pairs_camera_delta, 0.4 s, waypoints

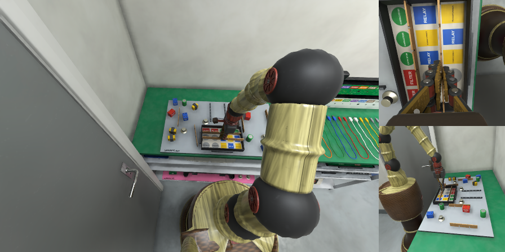R 209 68 911, -3 54 84, -5 84 -54, 2. Base. Camera 1736, 0 -54 -84

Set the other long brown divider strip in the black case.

position x=+2 y=+3 z=+4 rotation rx=+0.0 ry=+0.7 rz=-0.5 grip=-2 | base forward=+0 left=+0 turn_left=+0.0
